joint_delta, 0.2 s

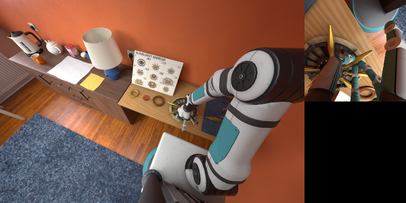R joints -22 23 138 0 19 -69, 377 129 54, -1 0 -100, -2 100 0, 15, tips 0 -15 147, 102 -33 138, 9 12 147, -9 13 146, -102 -33 138. Torso joints 710. Base. Camera 3 215 830, 46 20 -87, 40 -91 0

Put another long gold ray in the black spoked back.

R500509495498500494486t500504498i501500500m499496498r500497499l500500500 B500500500
